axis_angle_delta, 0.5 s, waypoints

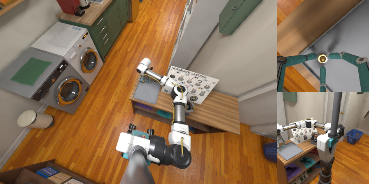R 642 97 31, 0 0 -100, -96 -27 0, 34, tips 0 -24 200, 20 12 200, -20 12 200. Base. Camera 62 12 1009, 40 10 -91, 25 -97 0

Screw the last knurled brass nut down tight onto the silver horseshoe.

position: 0.0 0.1 -1.7; rotation: 0.12 -0.99 -0.01 0.1; gripper: 3.1; thumb: 0.0 0.3 0.0; index: -0.2 -0.2 0.0; middle: 0.2 -0.1 0.0
base: 0.0 0.0 0.0
